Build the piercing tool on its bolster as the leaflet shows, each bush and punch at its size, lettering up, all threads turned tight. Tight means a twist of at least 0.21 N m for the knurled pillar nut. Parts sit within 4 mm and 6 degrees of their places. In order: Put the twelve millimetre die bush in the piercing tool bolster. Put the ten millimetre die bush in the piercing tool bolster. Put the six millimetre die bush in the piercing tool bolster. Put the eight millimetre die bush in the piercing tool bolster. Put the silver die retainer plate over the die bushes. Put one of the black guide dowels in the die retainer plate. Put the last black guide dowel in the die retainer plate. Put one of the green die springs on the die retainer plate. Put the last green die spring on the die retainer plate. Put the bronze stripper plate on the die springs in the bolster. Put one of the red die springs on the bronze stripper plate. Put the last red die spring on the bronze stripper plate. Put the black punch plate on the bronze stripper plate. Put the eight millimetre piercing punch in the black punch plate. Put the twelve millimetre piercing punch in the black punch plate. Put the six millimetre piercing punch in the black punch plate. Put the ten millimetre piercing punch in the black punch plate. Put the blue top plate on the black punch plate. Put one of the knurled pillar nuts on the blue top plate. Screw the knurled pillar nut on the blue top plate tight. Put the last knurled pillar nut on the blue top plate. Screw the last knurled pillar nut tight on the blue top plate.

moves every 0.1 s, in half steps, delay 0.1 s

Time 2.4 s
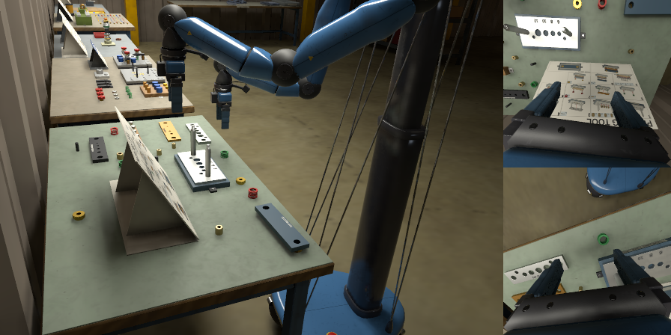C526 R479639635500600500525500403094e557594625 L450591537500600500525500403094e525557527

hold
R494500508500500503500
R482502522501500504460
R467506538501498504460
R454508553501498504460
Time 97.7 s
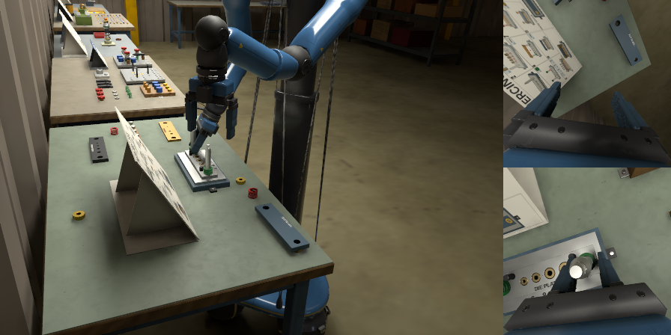C526 R453656609456589489475500597040e495578689 L480591487500600500593500462094e532557542

hold
R500492500
R500474500
R508462503
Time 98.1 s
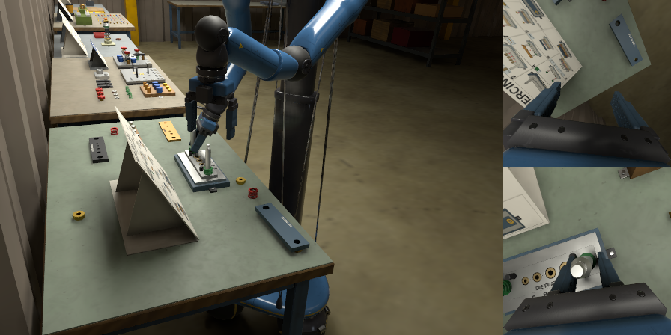C526 R453655609456589489475500597040e495578689 L480591487500600500593500462094e532557542

R522462507
R534458507
R541448506
R545440508500502500500
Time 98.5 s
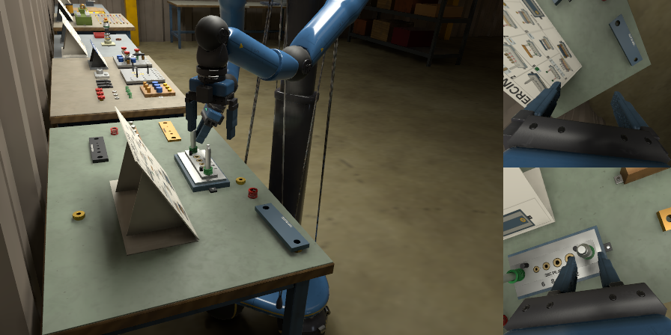C526 R459645610456589488475500597040e484575694 L480591487500600500593500462094e532557542

R542430502503506494500
R536422494507512490500
R522422488512518486500
R506430486513522482500
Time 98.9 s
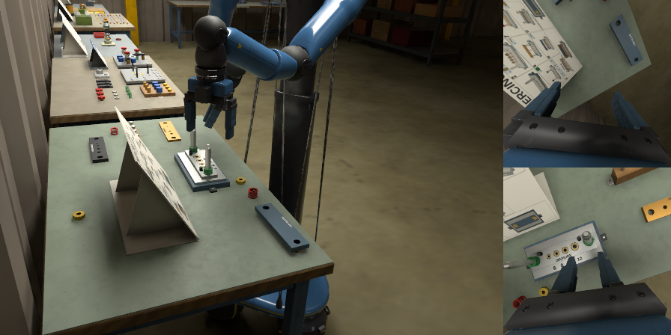C526 R466629610460591494481498598040e466576691 L479591487500600500593500462094e532557542

R493452490513520482500
R483472491512514486500
R470482476503512492500
R455480457493510493540
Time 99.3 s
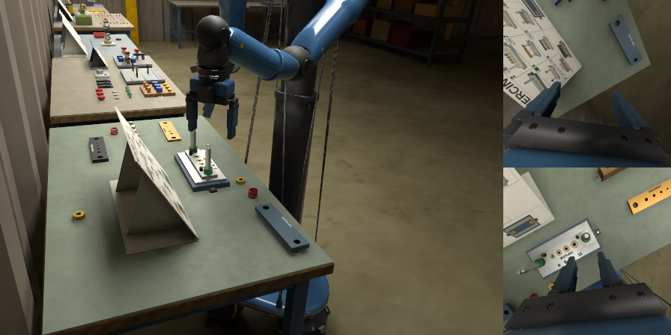C526 R465620607471595506493491599040e485584682 L480591487500600500593500462094e532557542

R436474451486510494540
R420468451483512496540
R412464464483514502540
R407466479484514504530
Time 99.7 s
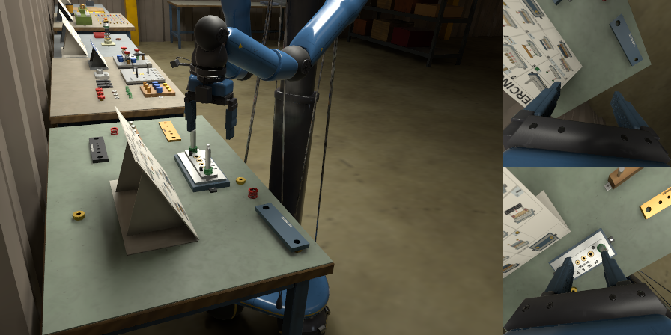C526 R449614597475597499502502600059e496590664 L479591487500600500593500462094e532557542

R402476497489516502500
R400488513492518500500
R403500530493518498500
R406506543494518497500
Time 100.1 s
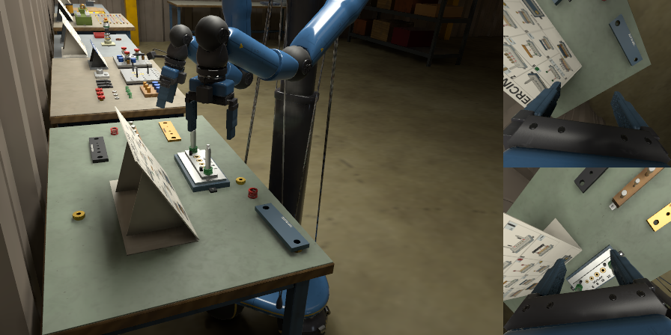C526 R428609597475597493514510598082e495594647 L480591487500600500593500462094e532557542

R417512555497520494500
R427520565499522493500
R436526575498522491500
R444530581499520490500
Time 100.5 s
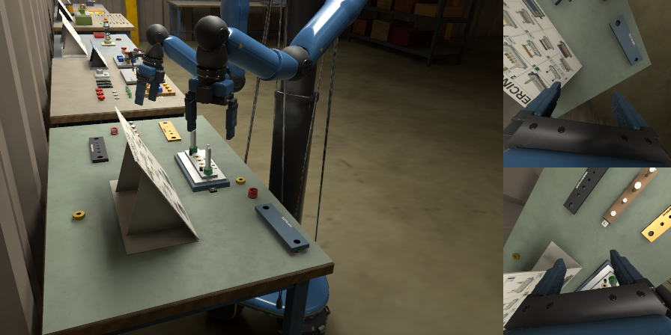C526 R409613610479598494530512595082e487595638 L479591487500600500593500462094e532557542

R455534584500520489500
R465536589499522487500
R478542591499522484500
R486546591499522484500
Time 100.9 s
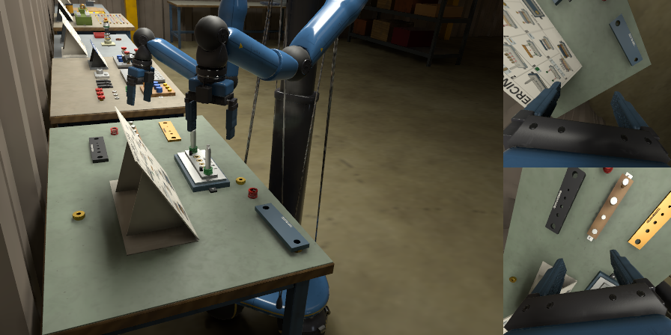C526 R400620629488599495545510589082e480596636 L479591487500600500593500462094e532557542

R498548592501522483500
R508552588499522482500
R521558582498522477500
R529560573500524476500
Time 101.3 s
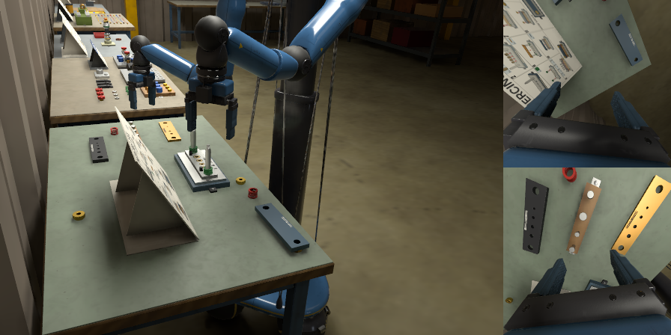C526 R400631649501600494560504580082e475595638 L479591487500600500593500462094e532557542

R523550552501518483500
R510538534500512492500
R491544535504514502500
R478560542508518509500
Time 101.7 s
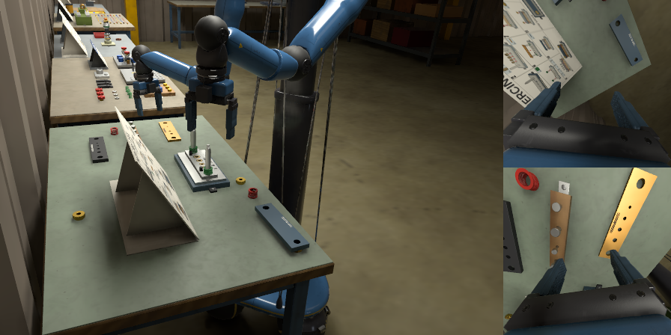C526 R403641661510599493570498571082e472595640 L479591487500600500593500462094e532557542

R476564539509518510500
R479558530509516510500
R482546519508512509500
R487534509505510509500
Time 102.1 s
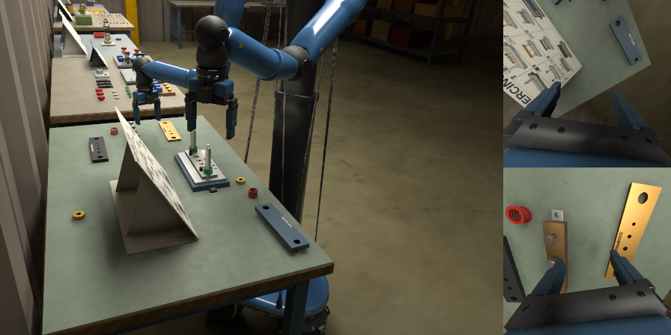C526 R398655668503600498579499562082e471595641 L479591487500600500593500462094e532557542

R493518504
R500506500
hold
hold
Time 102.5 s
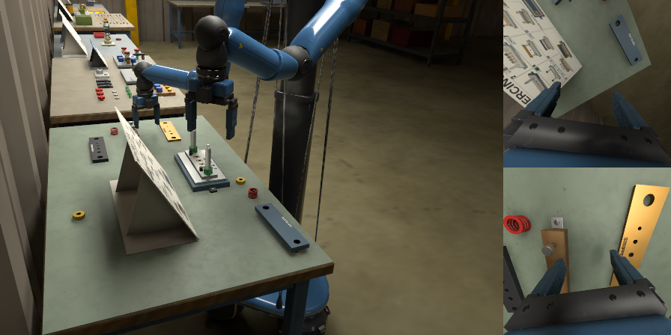C526 R396658669500600500581500559082e471595641 L479591487500600500593500462094e532557542

B500500499
B504504491
B511512475
B520521458
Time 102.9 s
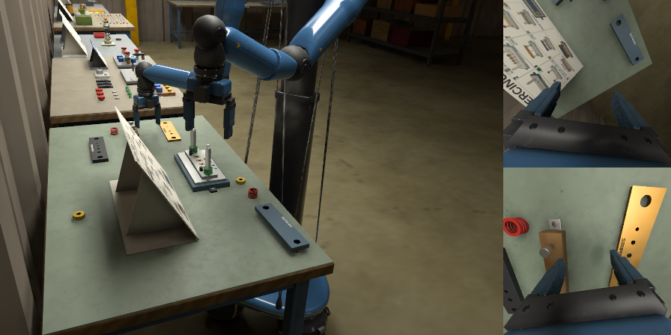C526 R398658671500600499582500557082e472595641 L477590488500600500592500460094e531557541

B525527446
B528529441
B527527444
B522522453
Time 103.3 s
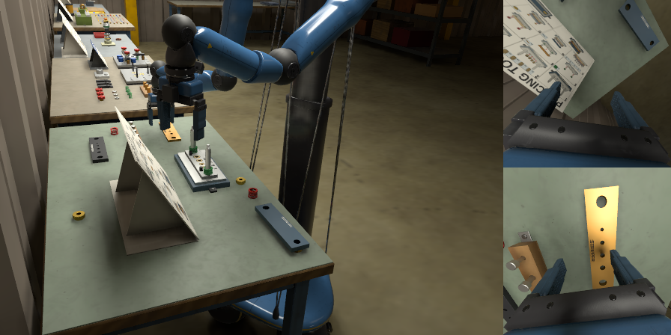C526 R412658678500600500590500543082e479595638 L460591484500600500584500446094e523557530

B514515468
B506506486
hold
hold
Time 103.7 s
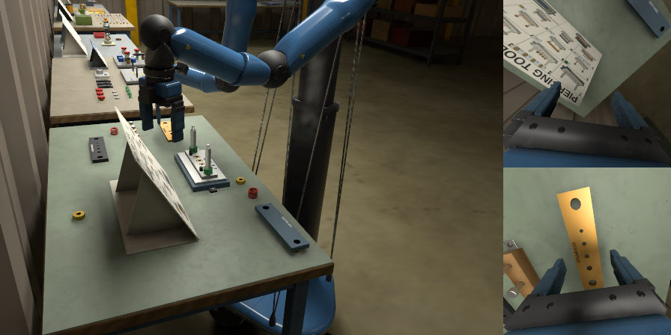C526 R418658681500600500593500536082e484595635 L451591484500600500579500439094e516557523

hold
hold
hold
hold
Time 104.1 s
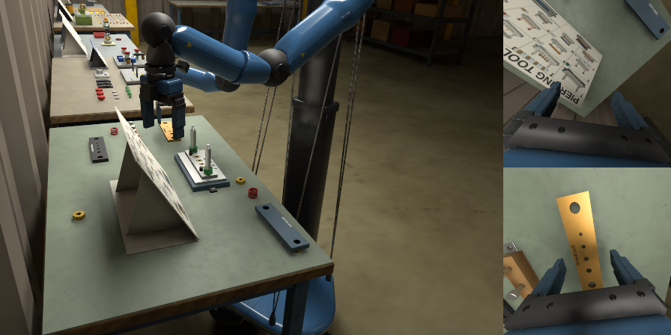C526 R419658682500600500593501536082e484595635 L451591485500600500579500439094e516557524

hold
hold
hold
R499502501
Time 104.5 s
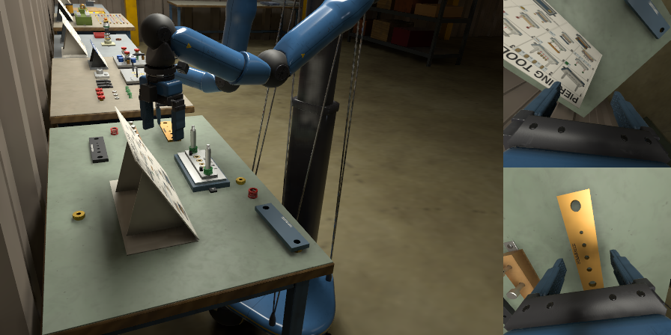C526 R418658682500600500593500536082e484595635 L451591485500600500579500439094e516557524

R497502500
hold
hold
hold
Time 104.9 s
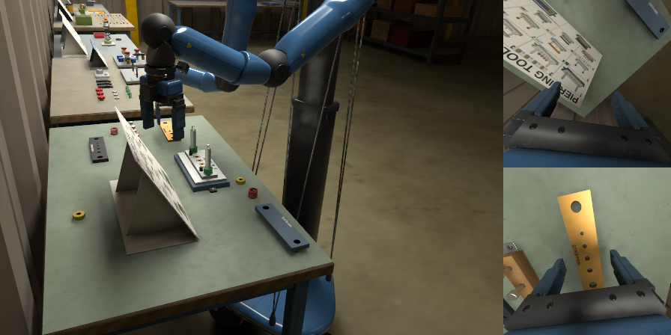C526 R418659682500600500593500536082e483595636 L451591484500600500579500439094e516557524

hold
R500520500500500500487
R497538500
R497538500
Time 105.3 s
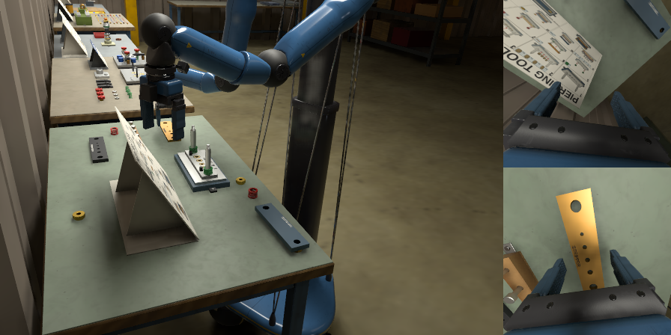C526 R418662682500600500593500536081e483595636 L451591485500600500579500439094e516557524

R500530500
R501524499
R501516499
hold
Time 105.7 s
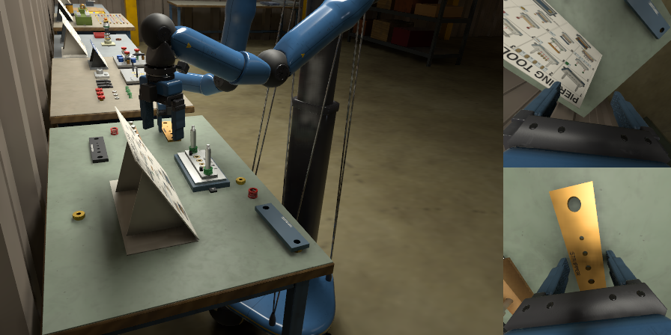C526 R418668682500600500593500536069e482594636 L451591485500600500579500439094e516557524

R501502501
R501500501500500500460
R500498500500500500460
R500498500500500500460
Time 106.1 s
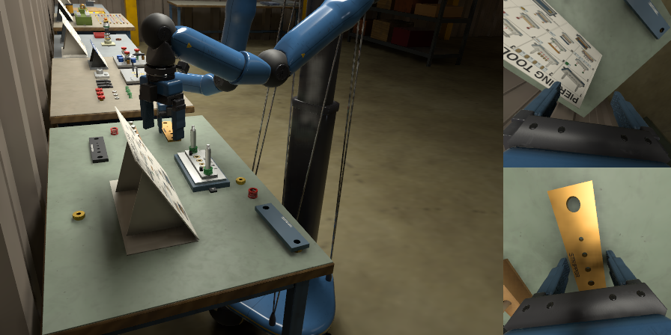C526 R418669682500600500593500536069e482594636 L451591485500600500579500439094e516557524

hold
hold
R500500500500500500460
R500500500501500499490
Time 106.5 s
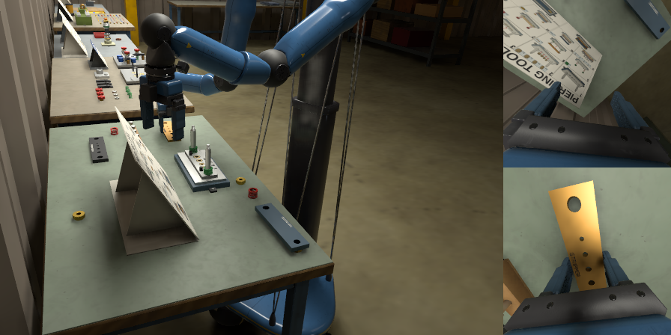C526 R418669682500600500593500536056e482594636 L451591485500600500579500439094e516557524

R500500500501500499490
R500500500500500500490
hold
hold
hold
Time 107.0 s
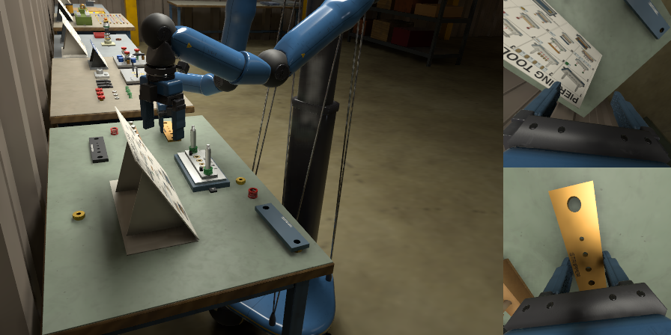C526 R418669682500600500593500536056e482594636 L451591485500600500579500439094e516557524

R500498500
R501482499500508500500
R500464497500518500500
R497446494501526501500
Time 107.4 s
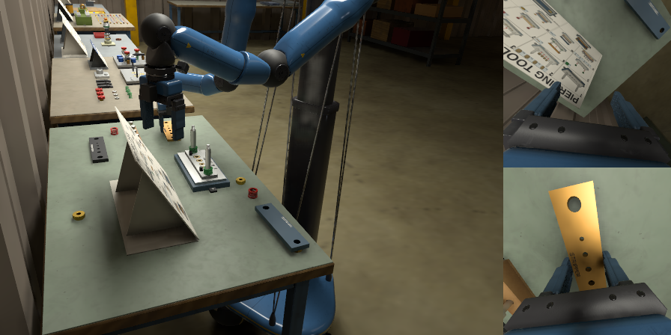C526 R418667681500600500595500531056e482595636 L451591485500600500579500439094e516557524

R500434489501532501500
R502436482500534500500
R501442475500536500500
R501446469501536501500
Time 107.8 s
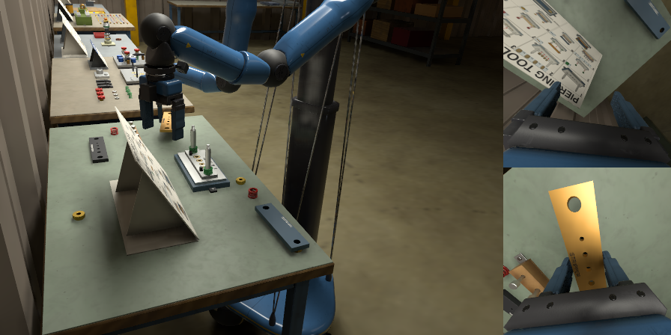C526 R418655678500600500600500507056e484595634 L451591485500600500579500439094e516557524

R501448466501534501500
R502450463499534501500
R503452459499536501500
R503454456499536501500
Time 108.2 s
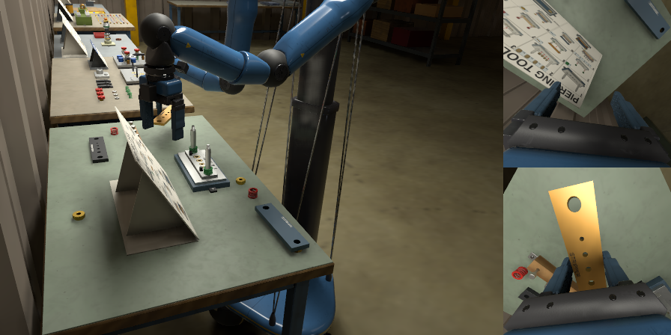C526 R418645670499600500598501479056e488595631 L451591485500600500579500439094e516557524

R506456454500534500500
R508456452500534500500
R508458452500536503500
R509462451499536501500
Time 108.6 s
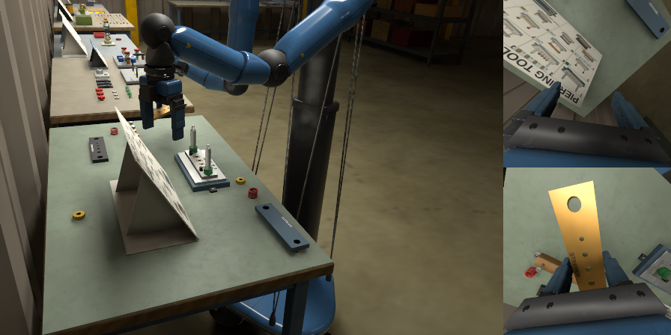C526 R419636660499600501588501452056e491596629 L451591485500600500579500439094e516557524

R511462449499534501500
R511464447499534501500
R511468447499534501500
R506468448498534504500
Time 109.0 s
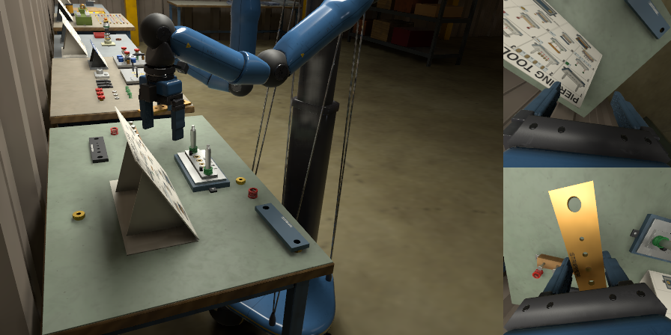C526 R421630649499600501571501430056e495596627 L451591485500600500579500439094e516557524

R502470449500534508500
R502472449498534510500
R504472448497534508500
R505474446495534507500
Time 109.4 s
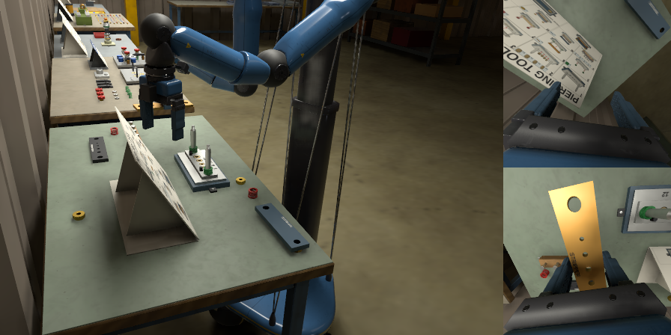C526 R422624637493600501549504413056e499595627 L451591485500600500579500439094e516557524

R508476444494534505500
R511480444494534505500
R516482444494534505500
R519482444493534504500
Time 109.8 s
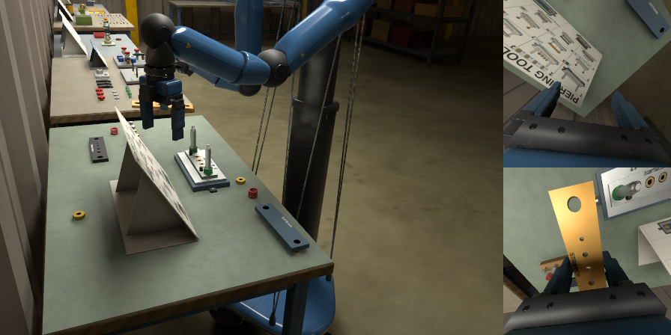C526 R424621625489599500524503403056e503595628 L451591485500600500579500439094e516557524

R522484444491534502500
R525488444490534501500
R529490446492534500500
R533490448493532498500
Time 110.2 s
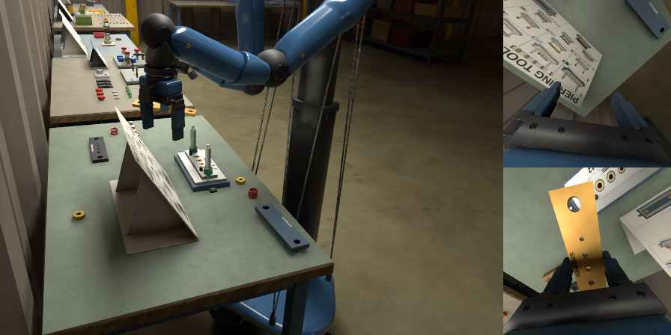C526 R429619613488599497496497400056e506595630 L451591485500600500579500439094e516557524

R536494451492532497500
R539498453493534495500
R540498455493534495500
R541500459495534494500
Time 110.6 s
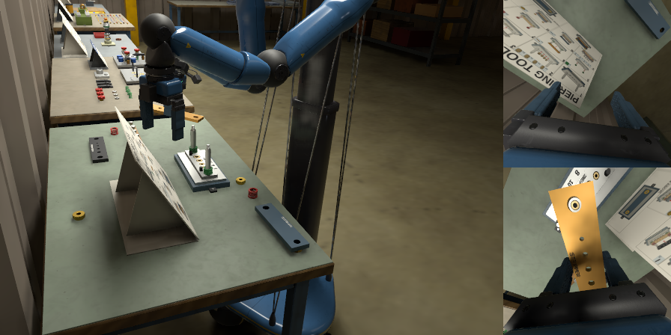C526 R436619602489599496470493405056e509594634 L451591485500600500579500439094e516557524

R545504464496534493500
R547506468496534493500
R546506474499534493500
R546508476500534492500
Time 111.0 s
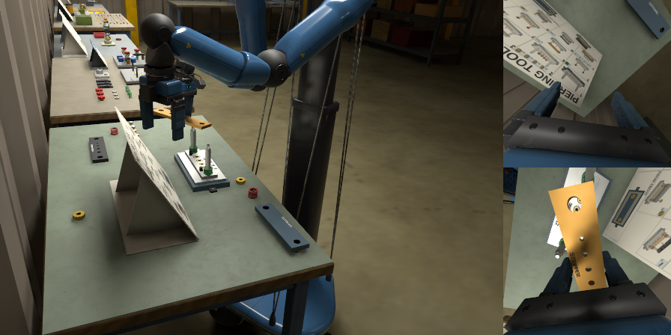C526 R446622594493600496445493417056e511593639 L451591484500600500579500439094e516557524

R546510479500534492500
R544512486502534493500
R543512490503534494500
R537512490503532494500
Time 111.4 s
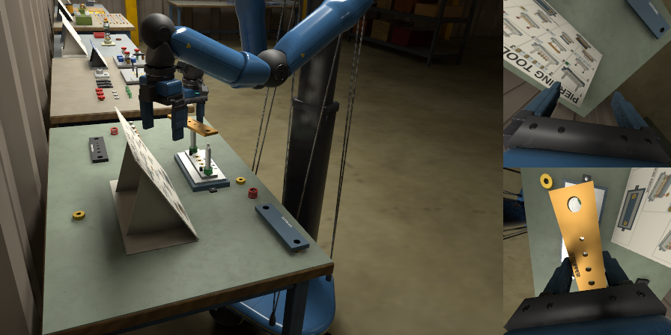C526 R456625590498600498424497435056e511593644 L451591484500600500579500439094e516557524

R530510491502530496500
R523510492501532499500
R516510494500532500500
R509504498500520500500
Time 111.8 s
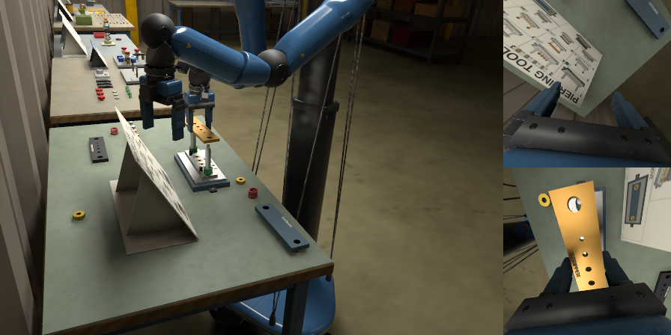C526 R462629588500600500410500456056e510592648 L451591485500600500579500439094e516557524

hold
hold
R501496499
R502500496
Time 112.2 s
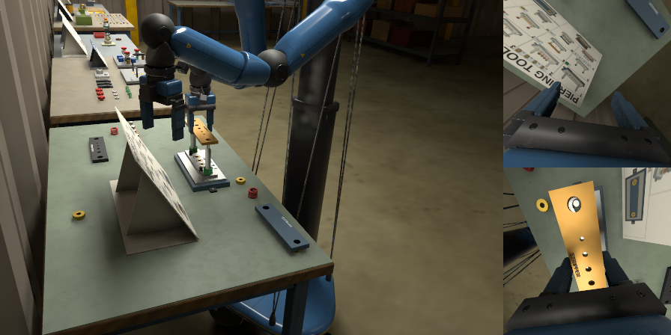C526 R462630588500600500408500462056e511592648 L451591485500600500579500439094e516557524

R500502497
R500502500
R501502501
R503504500
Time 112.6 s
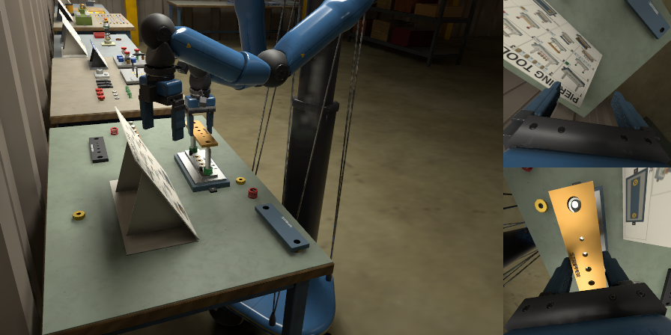C526 R462632587500600500408500461056e510592648 L451591484500600500579500439094e516557524

R503512500
R501522501
R501526501
R501526501
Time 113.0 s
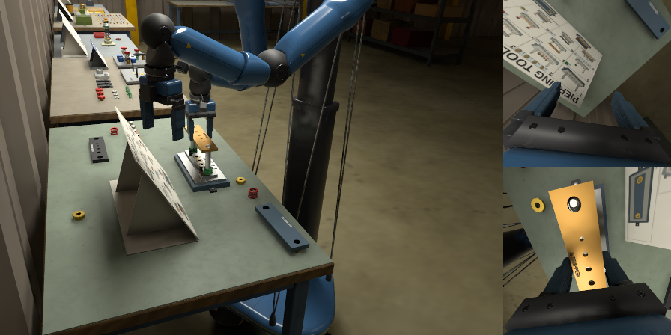C526 R462637587500600500408500461056e511591649 L451591485500600500579500439094e516557524

R501526501
R501526501
R501526501
R501526501
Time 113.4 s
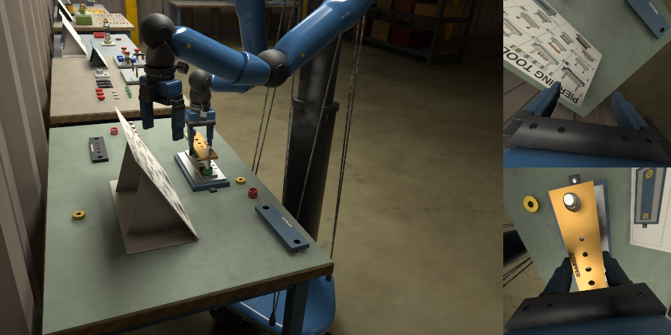C526 R462644587500600500408500462056e512591650 L451591484500600500579500439094e516557524

R501526501
R501524501
R501516501
R501506501
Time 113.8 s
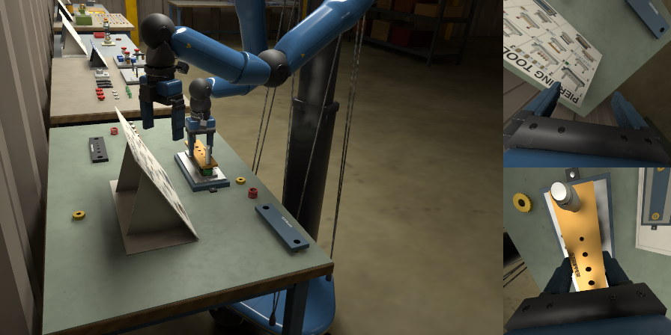C526 R462651587500600500408500462056e512591650 L451591484500600500579500439094e516557524

R501500501
R501498501
hold
hold
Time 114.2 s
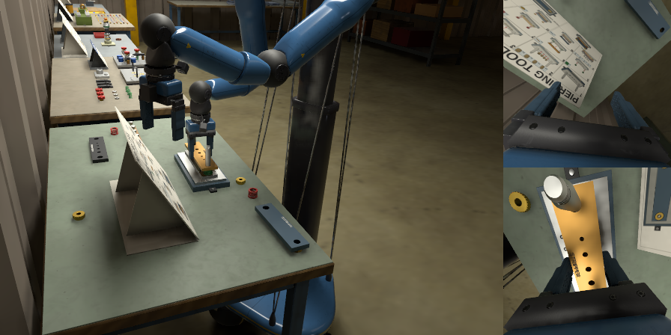C526 R462653587500600500408500462056e512591650 L451591484500600500579500439094e516557524

R501500501500500500510
R501500501500500500508
hold
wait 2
R500500500
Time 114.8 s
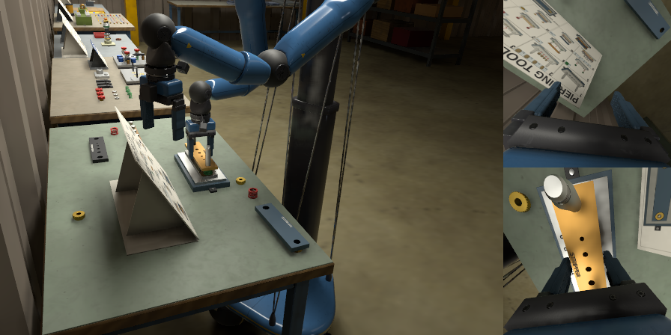C526 R462653588500600500408500462064e512591650 L451591485500600500579500439094e516557524

R500498500
R499484501
R493468501499498501500
R473458506500494503500
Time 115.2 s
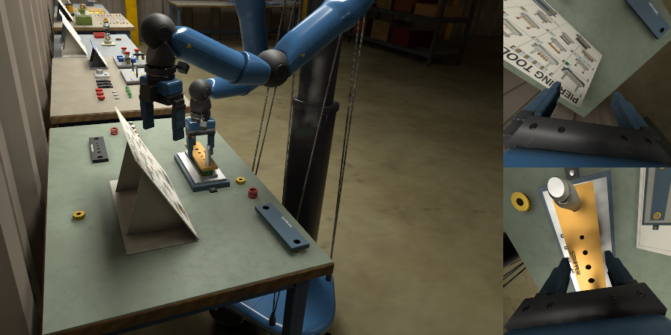C526 R462651588500600500408500461064e512591650 L451591485500600500579500439094e516557524

R450454513503492506500
R424460524502492509500
R407472532502492509500
R399482538504492510500
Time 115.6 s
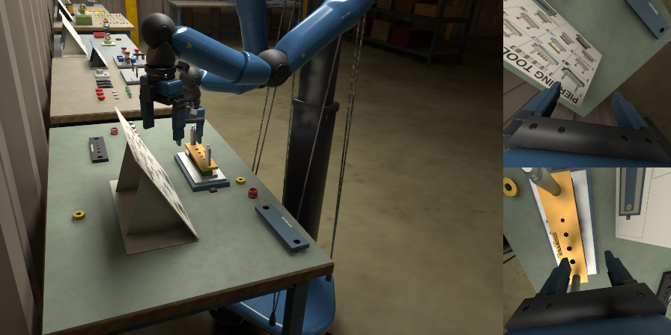C526 R449642592495600500410496456064e512592645 L451591485500600500579500439094e516557524

R399488547505490509490
R402494553507492507500
R406496557508492509500
R410498561508492509500
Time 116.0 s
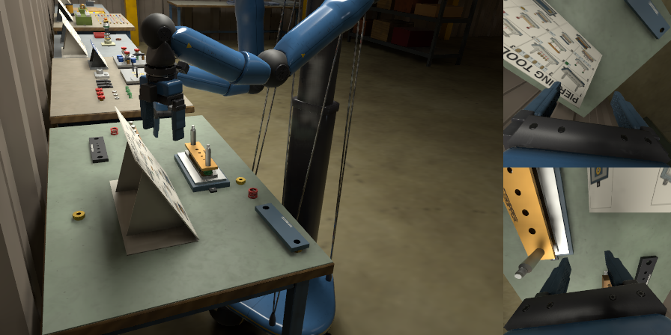C526 R427640602489599503414492450061e506595634 L451591484500600500579500439094e516557524

R410500564507492507500
R411500568507492505500
R415502570507494505500
R418504573507494505500
